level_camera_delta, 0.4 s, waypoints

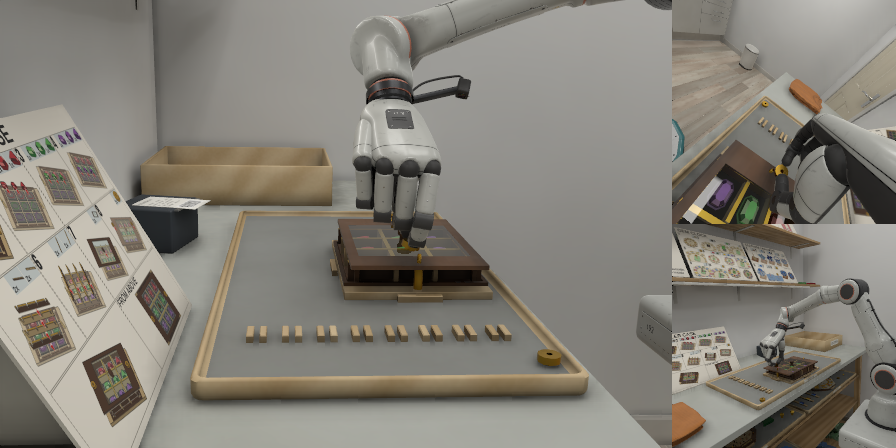R 102 245 905, -1 100 -1, 8 -1 -100, 7, tips 24 46 155, 26 83 157, 9 64 89, -14 61 80, -31 59 72. Base. Camera 332, 0 23 97, 100 -2 0

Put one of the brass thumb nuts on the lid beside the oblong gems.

R503501499500500493493t501504498i501495498m500500500r500500500l501500500 B500500500
